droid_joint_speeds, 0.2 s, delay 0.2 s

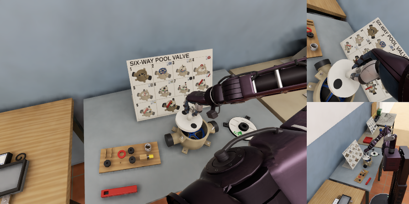R joints 26 118 -67 132 38 -15 60, 306 -382 999, 1 0 -100, 100 10 1, 11, tips 13 26 104, 19 50 105, 6 50 105, -8 35 47, -18 35 43. Torso joints 737. Base. Camera 112 -52 1456, 53 -40 -75, -61 -79 0

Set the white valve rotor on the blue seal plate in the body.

[0.27, -0.14, -0.34, -0.08, -0.21, -0.05, 0.04, 1.00, 0.000, 0.000, 0.000, 0.000, 0.000, 0.000, 0.000, 0.000, 0.000, 0.000, 0.000, 0.000, 0.000, 0.000, 0.000, 0.000, 0.000, 0.000, 0.00]
